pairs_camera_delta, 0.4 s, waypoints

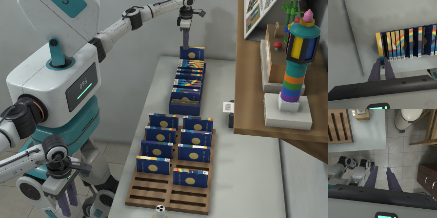R -296 312 1244, 1 79 62, -36 58 -73, 32. L 116 -333 2084, 2 78 62, -16 62 -77, 14. Base. Camera 1191, -1 -79 -62

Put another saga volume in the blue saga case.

R: position x=+0 y=+0 z=+0 | L: position x=+1 y=+7 z=+3 grip=-14 | base forward=+0 left=+0 turn_left=+0.0
